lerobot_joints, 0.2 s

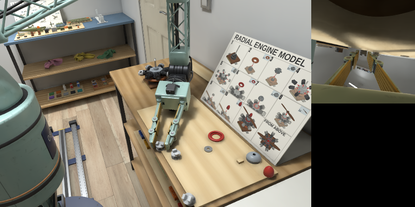R joints -6 68 113 -46 73 0, 484 -185 832, -59 -76 -28, 79 -61 0, 36. Torso joints 166. Camera 292 -753 1353, 26 80 -53, 93 -36 -9
{"j1.pos": -6.2, "j2.pos": 67.9, "j3.pos": 112.9, "j4.pos": -46.0, "j5.pos": 73.5, "j6.pos": 0.4, "grip.pos": 20, "t1.pos": 165.5}

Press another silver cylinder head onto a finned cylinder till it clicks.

{"j1.pos": -6.2, "j2.pos": 67.9, "j3.pos": 112.9, "j4.pos": -46.1, "j5.pos": 73.4, "j6.pos": 0.4, "grip.pos": 15, "t1.pos": 165.5}
